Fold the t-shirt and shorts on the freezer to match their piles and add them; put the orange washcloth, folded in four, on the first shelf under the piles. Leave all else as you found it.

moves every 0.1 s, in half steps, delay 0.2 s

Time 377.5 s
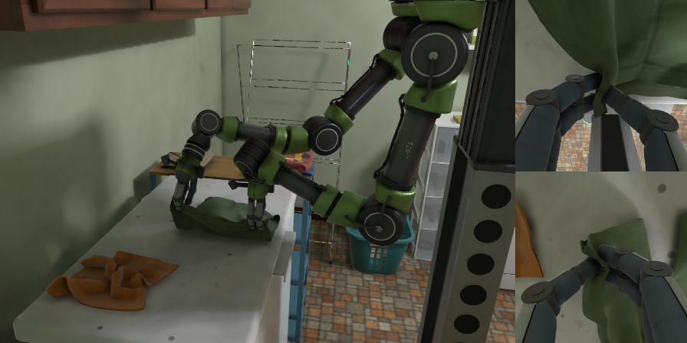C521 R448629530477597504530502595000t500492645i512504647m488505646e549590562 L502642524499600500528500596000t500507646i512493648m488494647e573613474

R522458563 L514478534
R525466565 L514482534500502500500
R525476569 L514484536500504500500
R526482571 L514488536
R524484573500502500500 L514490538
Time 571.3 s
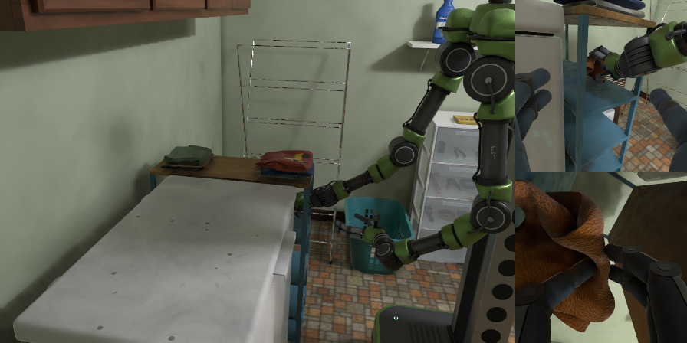C521 R521694679402494518495415447005t500488643i512510647m488510647e642629648 L587686610434492575575500566099t500559646i512443647m488442647e666633526

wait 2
R502498500
R502502500498500500500
R504508497498502498500
R505516495495504495500
R509520492492506491500
R513522492491506491500
R517518491491506491500
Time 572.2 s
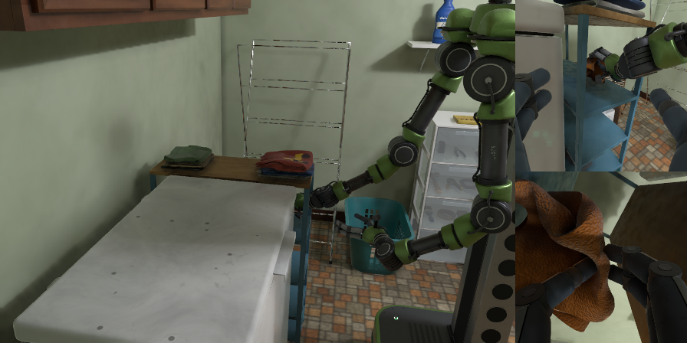C521 R522696679402496520493414449005t500488643i512510647m488510647e641629648 L587686611434492575575500566099t500559646i512443647m488442647e666633526

R520516489489504492500
R522512486487504492500
R524512486487504492500
R524512486487506492500
R524512486487506494500
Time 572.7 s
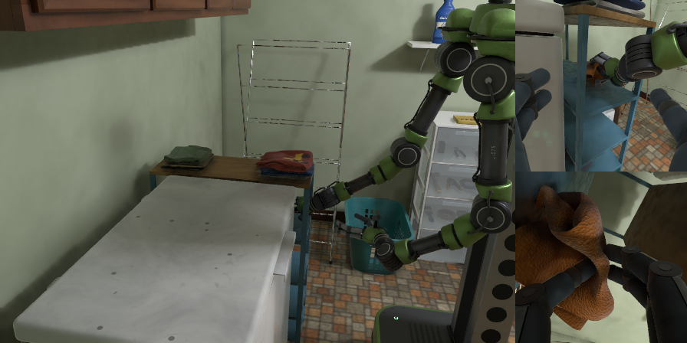C521 R525701677403505524485411457006t500488643i512510647m488510647e646631646 L587686610434492575575500566099t500559646i512443647m488442647e666633526

R524510486487506494500
R524510486487504492500
R524510488484504490500
R524510488484504490500
R524508488482504491500
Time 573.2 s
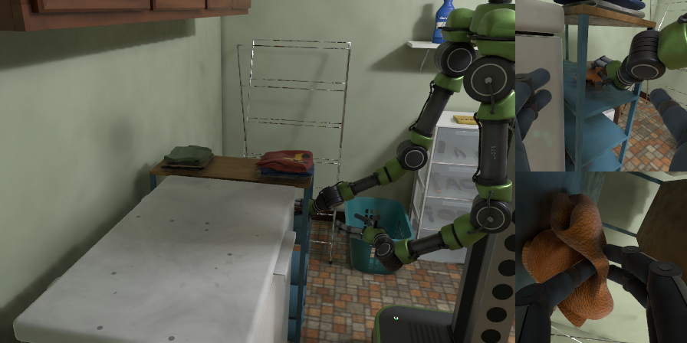C521 R531704674405514527477408468006t500487644i512510647m488510646e652632645 L587686610434492575575500566099t500559646i512443647m488442647e666633526

R525508490482504491500
R525510490482504489500
R525510490484504488500
R524510488484504488500
R521506491487504492500
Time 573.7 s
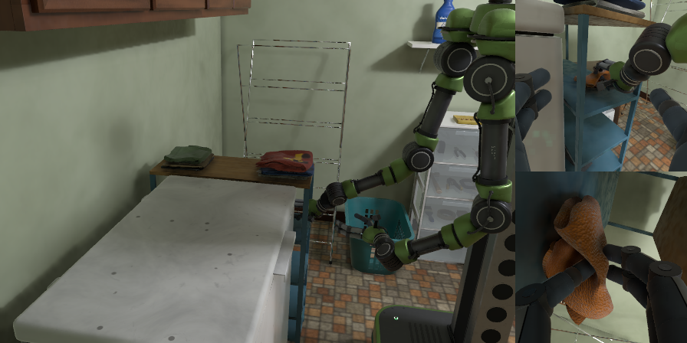C521 R536706672407524528470407479006t500487644i512510647m488510646e657633644 L587686610434492575575500566099t500559646i512443647m488442647e666633526

R517504491489504494500
hold
hold
R502500500498500500500
hold
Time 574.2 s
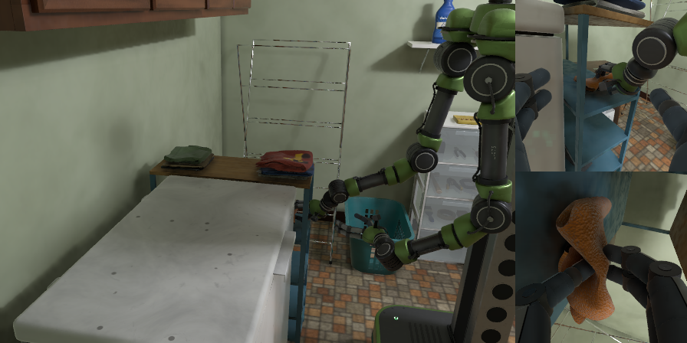C521 R539708670409531528464407488006t500487644i512510647m488510646e660634644 L587686610434492575575500566099t500559646i512443647m488442647e666633526

hold
hold
hold
R506500499498500498500
R512502496493500495500
R519504495491502491500
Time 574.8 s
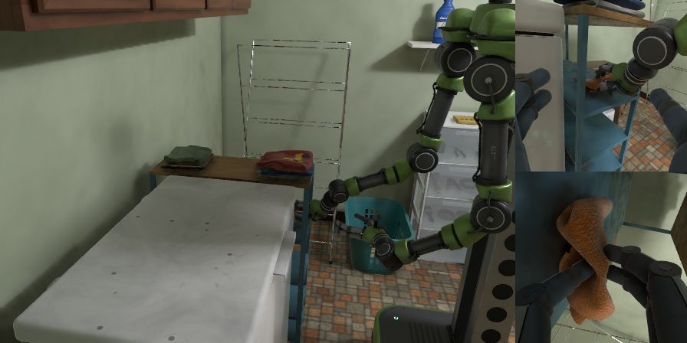C521 R539708670409532527464407488006t500487644i512510647m488510646e660634644 L587686610434492575575500566099t500559646i512443647m488442647e666633526

R523506494486502488500
R527508494484502488500
R529510491484502488500
R531510491484502488500
R529508491484502488500
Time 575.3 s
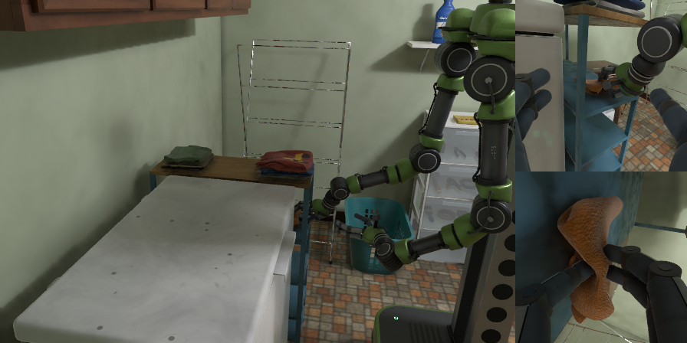C521 R545711668413542525456410499006t500487644i512510647m488510646e663634644 L587686610434492575575500566099t500559646i512443647m488442647e666633526

R525506492486502488500
R519504493489502492500
hold
R506500497498500498500
hold
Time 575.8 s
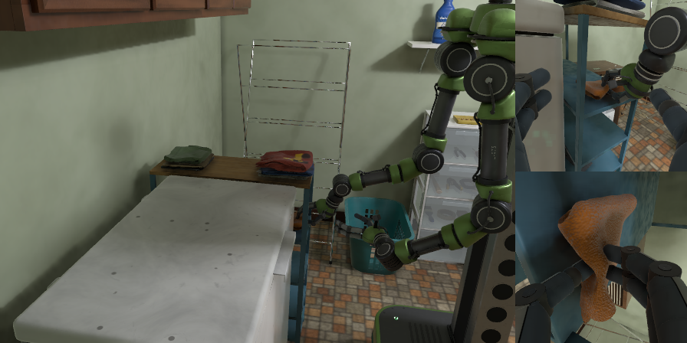C521 R549712667416550522450413507006t500487644i512509647m488510646e666635644 L587686610434492575575500566099t500559646i512443647m488442647e666633526

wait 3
R496498503498500500500
R492500503
R485498507496500501500
R481500507
R479498507496500501500
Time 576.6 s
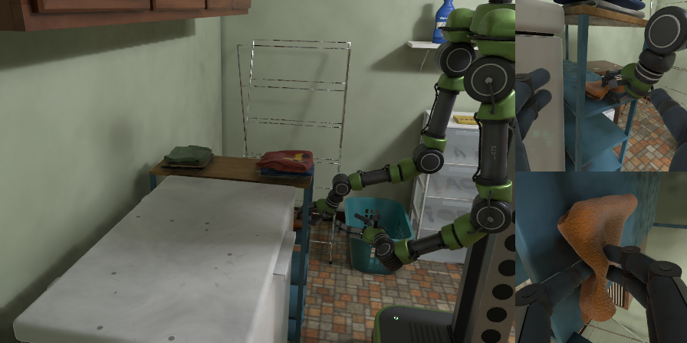C521 R548712667416550521450414507006t500487644i512509647m488510646e664634644 L587686610434492575575500566099t500559646i512443647m488442647e666633526

R477498508496500501500
R479498505494500501500
R479498505
R481498505496502501500
R487498504
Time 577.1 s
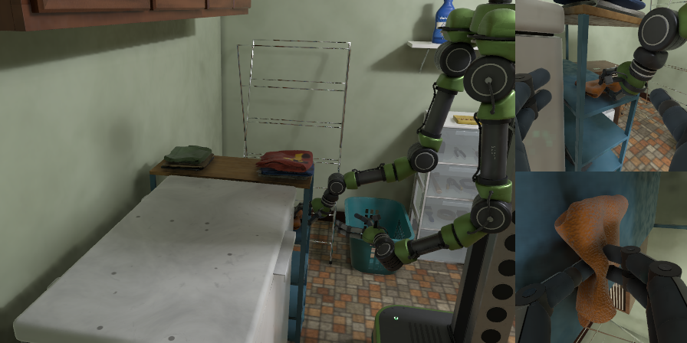C521 R543712669416550519450414509006t500487644i512509647m488510646e659634645 L587686610434492575575500566099t500559646i512443647m488442647e666633526

R492498503498500502500
hold
hold
hold
hold
